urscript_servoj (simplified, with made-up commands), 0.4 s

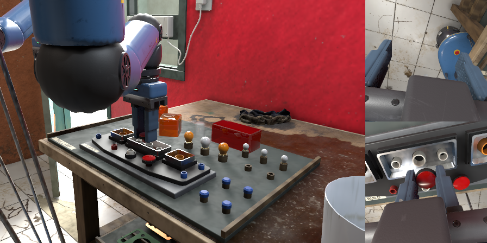R joints -33 -5 108 -1 -103 38, 350 -43 79, 0 -1 -100, -9 -100 1, 28. L joints 35 8 104 0 -113 -35, 405 444 145, 0 0 -100, 0 -100 0, 94. Torso joints 710. Base. Camera -122 -510 320, 76 58 -30, 61 -79 3
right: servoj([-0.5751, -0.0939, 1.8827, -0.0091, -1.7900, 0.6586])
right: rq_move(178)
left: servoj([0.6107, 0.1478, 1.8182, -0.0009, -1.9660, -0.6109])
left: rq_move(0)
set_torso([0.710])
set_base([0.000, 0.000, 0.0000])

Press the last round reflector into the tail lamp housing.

right: servoj([-0.7820, -0.0436, 1.8106, -0.0008, -1.7673, 0.8675])
right: rq_move(255)
left: servoj([0.6103, 0.1474, 1.8190, -0.0006, -1.9663, -0.6105])
set_base([0.000, 0.000, 0.0002])
